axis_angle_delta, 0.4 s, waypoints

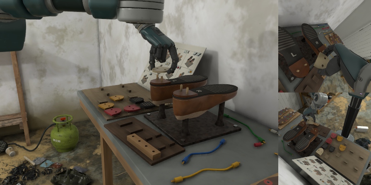R 502 -209 1048, 0 0 -100, 37 -93 0, 56, tips 15 8 125, 24 80 125, 6 78 125, -10 41 58, -22 41 53. Base. Camera 51 -860 1226, 46 83 -32, 87 -49 0

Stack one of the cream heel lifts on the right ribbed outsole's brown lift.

position: 2.5 -8.1 -1.2; rotation: -0.01 0.01 -1.00 22.5; gripper: 4.1; thumb: 0.0 0.7 0.0; index: 0.0 -0.2 0.0; middle: 0.0 -0.4 -0.1; ring: 0.0 0.0 0.0; little: 0.0 0.0 0.0
base: 0.0 0.0 0.0
